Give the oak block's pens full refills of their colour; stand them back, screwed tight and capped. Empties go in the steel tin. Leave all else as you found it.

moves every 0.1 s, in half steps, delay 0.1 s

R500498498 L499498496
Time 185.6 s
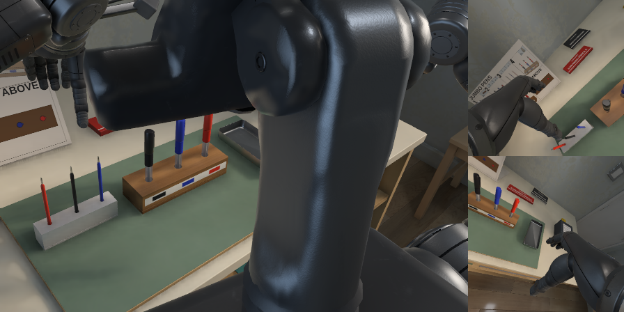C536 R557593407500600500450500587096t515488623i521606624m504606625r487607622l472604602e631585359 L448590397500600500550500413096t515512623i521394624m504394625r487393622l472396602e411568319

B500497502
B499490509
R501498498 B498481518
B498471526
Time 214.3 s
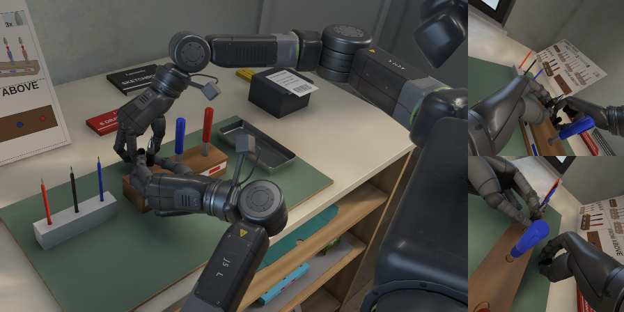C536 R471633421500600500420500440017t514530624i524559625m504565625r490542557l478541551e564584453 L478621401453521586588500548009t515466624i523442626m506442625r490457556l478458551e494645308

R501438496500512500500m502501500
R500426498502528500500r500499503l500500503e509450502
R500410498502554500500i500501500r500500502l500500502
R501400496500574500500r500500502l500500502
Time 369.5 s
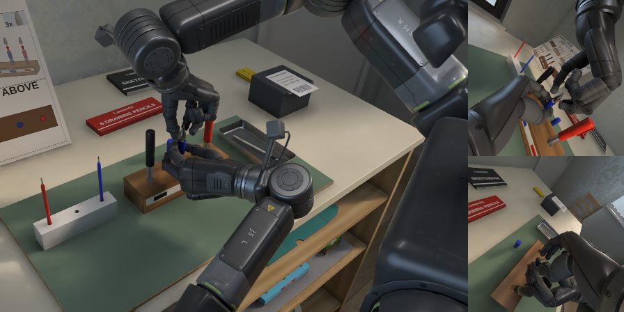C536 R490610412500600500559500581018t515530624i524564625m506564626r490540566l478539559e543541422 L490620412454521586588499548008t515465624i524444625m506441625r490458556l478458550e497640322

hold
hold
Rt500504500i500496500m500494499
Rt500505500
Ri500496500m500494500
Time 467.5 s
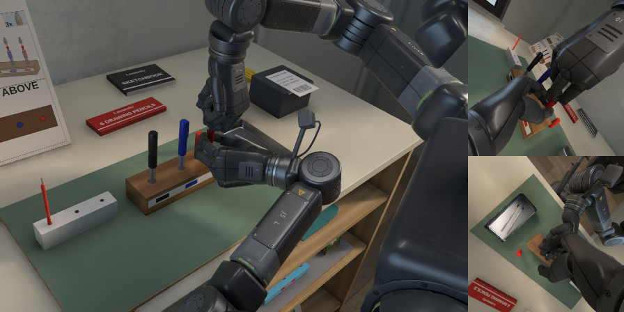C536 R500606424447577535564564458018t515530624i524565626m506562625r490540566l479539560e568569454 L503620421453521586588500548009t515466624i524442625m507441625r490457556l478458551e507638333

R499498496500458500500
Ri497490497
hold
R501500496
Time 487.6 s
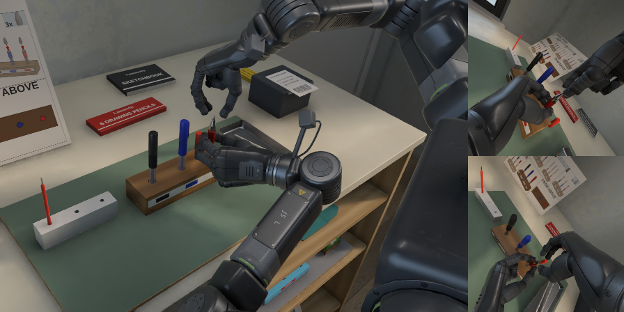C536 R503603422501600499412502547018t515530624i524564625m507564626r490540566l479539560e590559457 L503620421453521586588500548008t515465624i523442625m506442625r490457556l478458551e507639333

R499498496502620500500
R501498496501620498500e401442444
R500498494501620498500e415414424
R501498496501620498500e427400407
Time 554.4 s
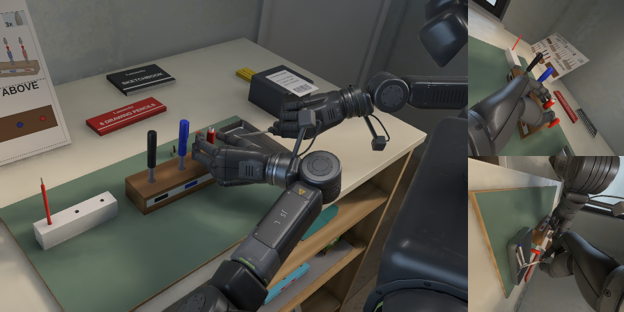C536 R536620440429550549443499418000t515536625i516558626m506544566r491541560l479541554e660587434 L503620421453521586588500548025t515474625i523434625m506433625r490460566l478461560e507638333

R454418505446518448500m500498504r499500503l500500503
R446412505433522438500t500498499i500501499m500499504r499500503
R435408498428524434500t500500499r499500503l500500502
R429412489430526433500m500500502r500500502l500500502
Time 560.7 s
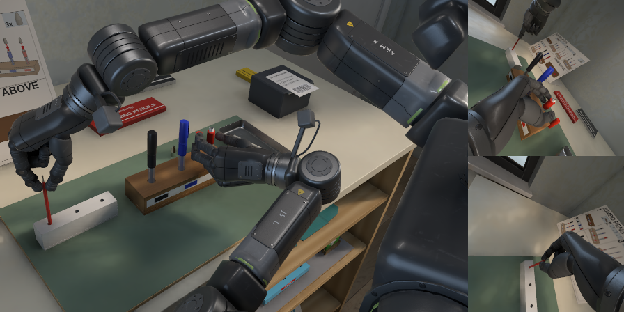C536 R443610372493600499403493478000t515538624i516555625m507544567r490541560l479541554e535557423 L503620421453521586588500548025t515474625i523434625m506433625r490460566l478461560e507638333

R501420498t501506498m500500499r500501499
R501400498e506462484
R503390497e509454479
R507384502500496500500e510460483
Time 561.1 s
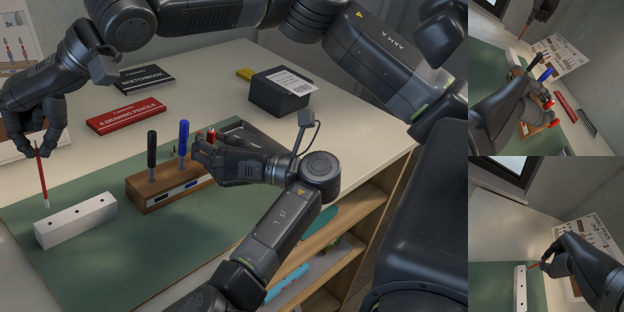C536 R443593373493600499403493479000t515539624i516555625m507544566r490542559l479541554e536552421 L503620421453521586588500548025t515474625i523434625m506433625r490460566l478461560e507638333

R517392510500492500500e515464492
R544426534500482500500e531486533
R572464558500472500500e553504573
R589490575500464498500
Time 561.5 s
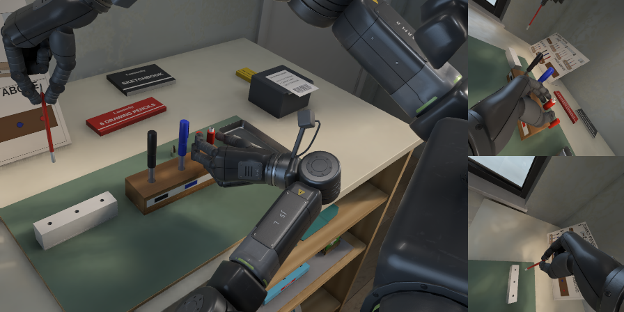C536 R448575377493600498405493470000t515539624i516555625m507544566r490542559l479541554e540544421 L503620421453521586588500548025t515474625i523434625m506433625r490460566l478461560e507638333

R593498576500462498500
R592500572500462500500
R592500570500462500500e567538570
R592502572501460498500e568534559
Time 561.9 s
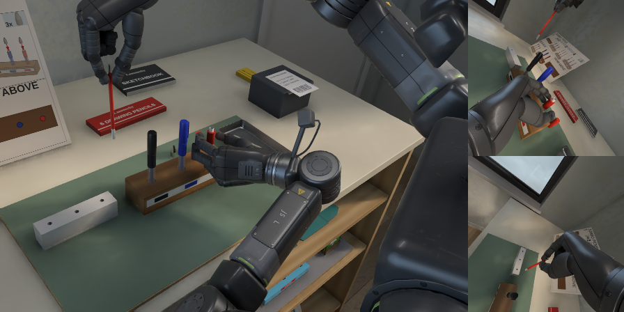C536 R467575392493600496416492447000t515539624i516555625m507544566r490542559l479541554e554550439 L503620422453521586588500548025t515474625i523434625m506433625r490460566l478461560e507638333

R592502572501460498500
R590504570500462498500
R590500570500462498500
R590502570500462498500
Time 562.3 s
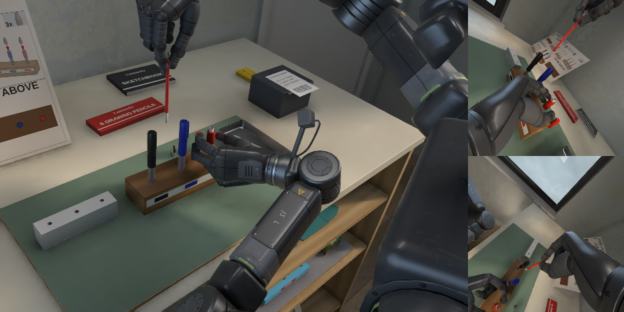C536 R488575409495600495436493424000t515539624i516555625m507544566r490542559l479541554e570560453 L503620422453521586588500548025t515474625i523434625m506433625r490460566l478461560e507638333

R587504569501462498500e556524525
R569522555501470498500
R546540534501482498500
R520550514500490498500
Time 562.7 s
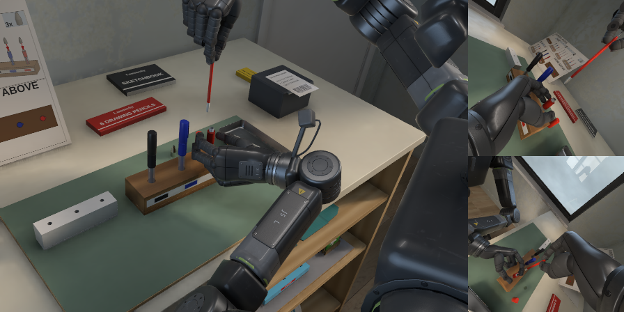C536 R501578420496600494452493413000t515539624i516555625m507544566r490542559l479541554e579564456 L503620422453521586588500548025t515474625i523434625m506433625r490460566l478461560e507638333

R507540502500496498500
R501522498
hold
hold
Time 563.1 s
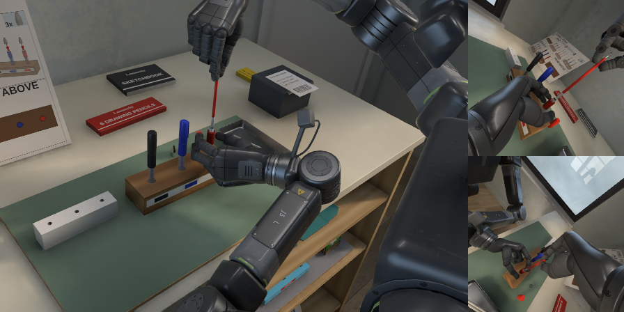C536 R503585422497600494454493411000t515539624i516555625m507544566r490542559l479541554e581568458 L503620422453521586588500548025t515474625i523434625m506433625r490460566l478461560e507638333

hold
hold
R500498498l501499500
hold
hold
Rl501499500
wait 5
R501498496
R499500496
R499502496
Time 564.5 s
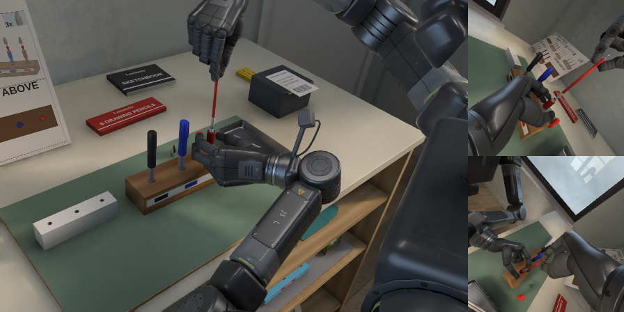C536 R502585422497600494454493411000t515539624i516555625m507544566r490542559l479539554e581568458 L503620422453521586588500548025t515474625i523434625m506433625r490460566l478461560e507638333

R499504496
R501504496
R501504498
hold
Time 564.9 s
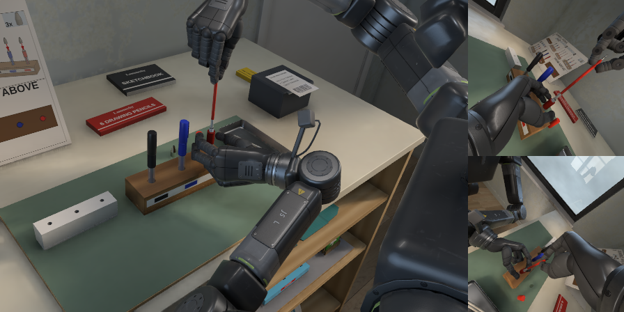C536 R502586421497600494454493411000t515539624i516555625m507544566r490542559l479539554e581569458 L503620422453521586588500548025t515474625i523434625m506433625r490460566l478461560e507638333

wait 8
R501498496
hold
R499498496
hold
hold
hold
R501510498
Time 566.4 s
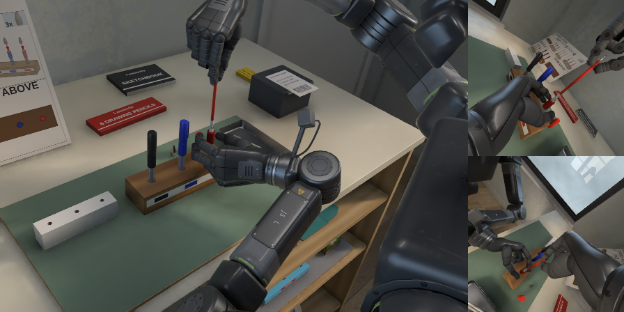C536 R502587421497600494454493411000t515539624i516555625m507544566r490542559l479539554e581569458 L503620422453521586588500548025t515474625i523434625m506433625r490460566l478461560e507638333

R501524498
R501536498
R501542496
R501552498e514518505
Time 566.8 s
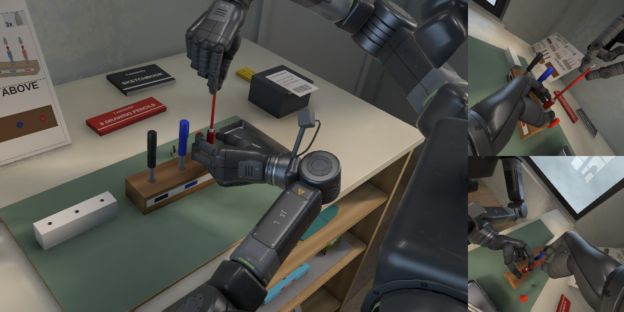C536 R502592421497600494454493411000t515539624i516555625m507544566r490542559l479539554e582572459 L503620422453521586588500548025t515474625i523434625m506433625r490460566l478461560e507638333

R501558498
R501560498
R501554498
R501542498
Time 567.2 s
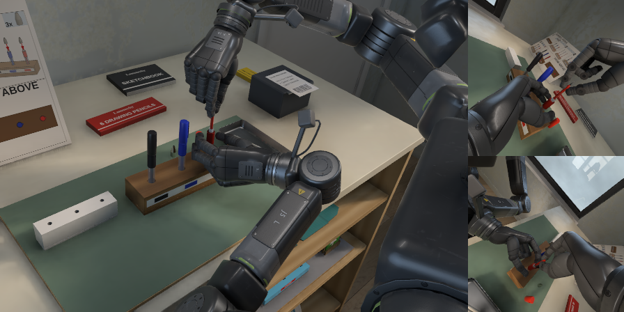C536 R502604421497600494454493411000t515539624i516555625m507544566r490542559l479539554e585576460 L503620422453521586588500548025t515474625i523434625m506433625r490460566l478461560e507638333

R501528498
R501514496
hold
R500498498
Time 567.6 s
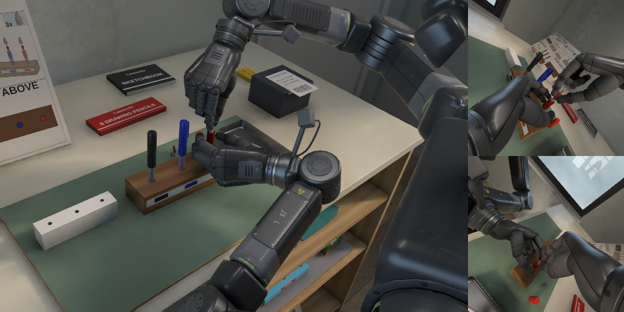C536 R502610421497600494454493411000t515539624i516555625m507544566r490542559l479539554e586579460 L503620422453521586588500548025t515474625i523434625m506433625r490460566l478461560e507638333

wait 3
Rt500503499i500497499
R500494498t500499500i500499500
R501478498i500501500
R500462498500502500500t500499500i500502500
